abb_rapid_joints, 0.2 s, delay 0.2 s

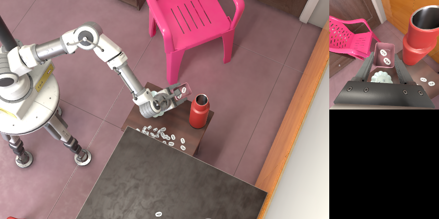R joints 136 -68 128 84 -71 -75 -90, 617 299 189, 20 72 -67, 75 -55 -36, 54. Torso joints 164. Camera 894 -408 1943, -16 32 -93, 90 45 0
MoveAbsJ [135.9,-67.7,127.7,84.5,-70.9,-74.6,-90.0], vmax, fine, tool0;
g_MoveTo 53.8;
Set_torso [163.6];

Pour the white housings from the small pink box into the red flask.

MoveAbsJ [133.7,-62.7,124.1,85.9,-71.3,-75.2,-57.6], vmax, fine, tool0;
g_MoveTo 44.2;
